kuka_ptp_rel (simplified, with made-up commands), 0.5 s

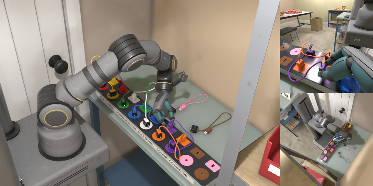R joints 27 51 35 94 -52 97 -135, 401 -131 923, 4 -67 -74, -100 0 -6, 4, tips 13 27 105, 13 50 106, 5 38 53. Torso joints 583. Base. Camera -250 -778 1838, 48 59 -65, 78 -62 1

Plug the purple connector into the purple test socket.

PTP_REL {A1 9.11, A2 -2.58, A3 5.15, A4 0.51, A5 6.34, A6 -4.38, A7 -14.72}
GRIP(0.0)
SET_index({index_x -0.2, index_y -1.1, index_z -0.6})
